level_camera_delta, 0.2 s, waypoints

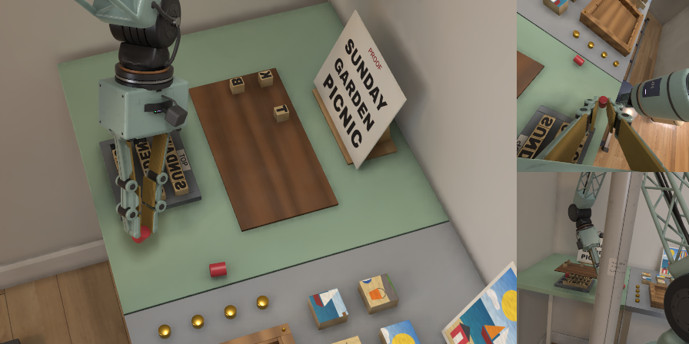R -179 1205 763, -6 85 -53, -75 -38 -53, 20. Camera 1274, 1 81 58, 100 -1 0

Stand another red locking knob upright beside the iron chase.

R500512504491497469489
